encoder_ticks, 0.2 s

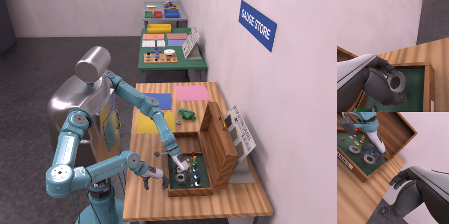R joints 62 84 -71 130 55 -52 43, 411 -316 169, 0 1 -100, 97 24 0, 61, tips 15 9 125, 24 85 126, 7 85 126. L joints 68 -9 -84 58 41 -54 38, 523 -152 71, 0 0 -100, -80 60 0, 50, tips 16 -13 125, 24 -79 125, 7 -78 125. Torso joints 379. Base. Camera 552 -1202 1143, -8 84 -53, 100 10 0
2754,3002,1246,3531,2673,1452,2532,61,15,9,125,24,85,126,7,85,126,2827,1947,1098,2705,2513,1439,2479,50,16,-13,125,24,-79,125,7,-78,125,379,0,0,2048

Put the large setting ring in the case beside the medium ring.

2754,3002,1246,3532,2673,1452,2533,61,15,9,125,24,84,126,7,84,126,2824,1946,1098,2704,2509,1442,2481,35,19,-40,119,23,-65,123,6,-64,121,379,0,0,2048
